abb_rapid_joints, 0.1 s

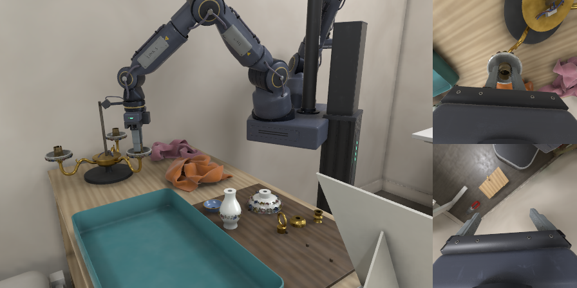R joints 49 -35 -24 119 -20 74 -9, 43 -440 346, 0 0 -100, 87 50 0, 110. L joints 63 34 24 89 -37 50 -168, 369 547 129, 0 1 -100, 55 -83 0, 27. Torso joints 573. Base. Camera -373 1233 430, 51 -81 -29, -85 -53 -2
T_ROB_R: MoveAbsJ [49.2,-34.6,-23.9,119.4,-20.3,73.9,-9.1], vmax, fine, tool0;
T_ROB_R: g_MoveTo 110.0;
T_ROB_L: MoveAbsJ [62.8,33.7,24.3,89.4,-37.2,50.5,-168.3], vmax, fine, tool0;
T_ROB_L: g_MoveTo 27.3;
Set_torso [573.0];
Set_base [0.0,0.0,0.0];

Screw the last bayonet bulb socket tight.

T_ROB_L: MoveAbsJ [62.7,33.9,24.2,89.4,-37.4,50.5,-168.3], vmax, fine, tool0;
T_ROB_L: g_MoveTo 45.3;
